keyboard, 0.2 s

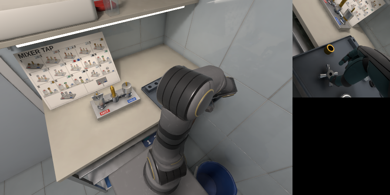R 197 533 392, -1 100 -2, -78 0 62, 21, tips 13 16 104, 13 63 105, 5 36 62. Base. Head -34 50. Camera 592, 0 76 64, 100 0 0

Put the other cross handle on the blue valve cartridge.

> d1 f5 x1
